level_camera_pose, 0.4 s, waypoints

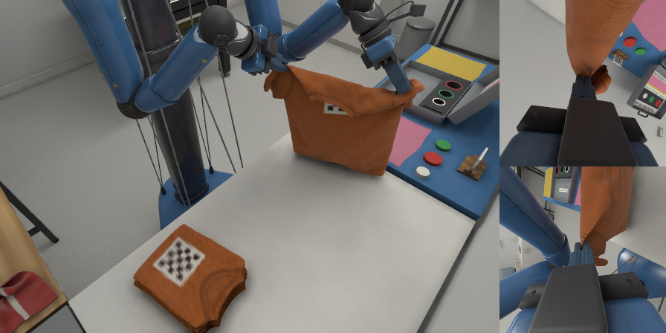R 78 398 696, 64 63 44, -11 65 -75, 4. L 355 398 600, 57 70 -43, 43 19 88, 3. Base. Camera 738, 0 75 66, 100 0 0
R519600424564563544489565425004 L589599400557570457543519588003 B500500500

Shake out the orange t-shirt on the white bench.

R514607420558568544479565427006 L582607392553572454549519585000
